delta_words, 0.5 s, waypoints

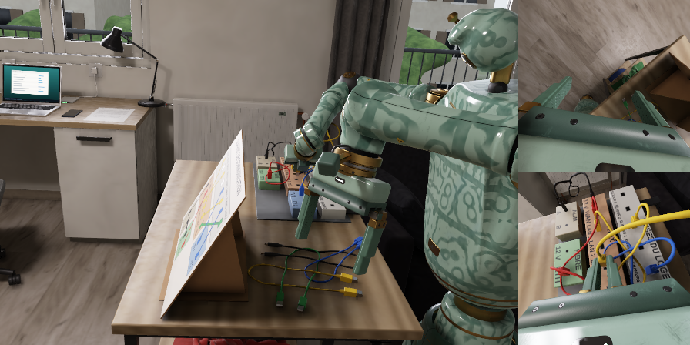R 157 501 1364, -3 69 72, 100 0 3, 12. L 128 345 596, -19 97 -16, -62 1 79, 110. Base. Camera 582, 2 36 93, 100 -6 0

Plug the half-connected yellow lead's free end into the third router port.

R left 2 down 15 tipaway 1 close 12 L right 0 B500500500
